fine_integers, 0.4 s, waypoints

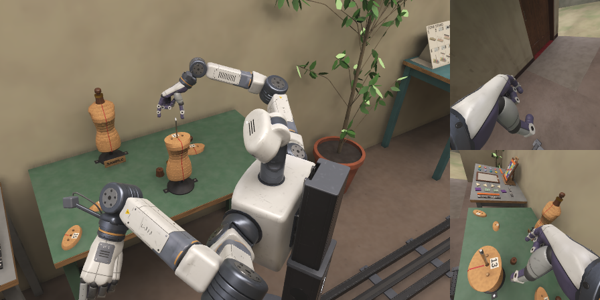R 590 -228 1093, -13 33 -93, 92 39 0, 56, tips 15 -3 125, 15 93 126, 6 44 74, -10 40 66, -21 39 60. L 260 535 1131, 27 17 -95, 49 -87 -1, 34, tips 15 -13 111, 15 -81 112, 6 -44 74, -10 -41 66, -21 -39 59. Base. Camera -244 827 1889, 39 -71 -59, -87 -49 1
58983,-22791,109326,-15629,-23556,-2928,5620,1533,-285,12458,1513,9289,12588,625,4382,7410,-970,4031,6576,-2108,3891,5962,25956,53460,113113,-29141,-7573,-4718,3433,1540,-1281,11105,1496,-8066,11167,608,-4360,7418,-978,-4055,6613,-2145,-3926,5948,0,0,0

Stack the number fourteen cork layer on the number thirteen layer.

60163,-29005,101326,-13648,-24797,-2499,3793,1533,1030,11485,1513,8289,11488,626,4383,7421,-973,4037,6574,-2084,3883,5967,25989,53426,113119,-29135,-7572,-4716,3389,1491,-1327,11115,1483,-8080,11169,611,-4360,7272,-981,-4069,6617,-2128,-3914,5972,-12,-16,-3
